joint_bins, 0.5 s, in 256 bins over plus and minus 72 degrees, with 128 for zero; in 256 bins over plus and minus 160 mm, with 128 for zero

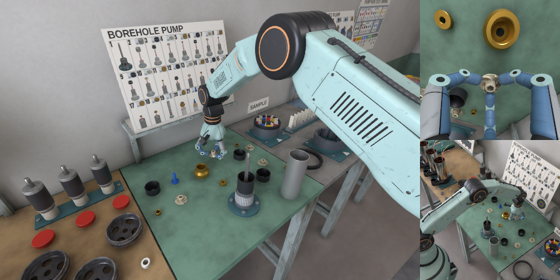R joints 5 51 69 0 52 -8, 608 -59 844, 0 -1 -100, 100 5 0, 33, tips 0 -25 132, 22 12 132, -21 12 132. Torso joints 269. Base. Camera 75 308 1336, 70 -46 -55, -57 -82 -3

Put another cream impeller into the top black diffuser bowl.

127 99 156 128 129 130 33 128 128 128 128 128 128 128 128 128 128 128 128 128
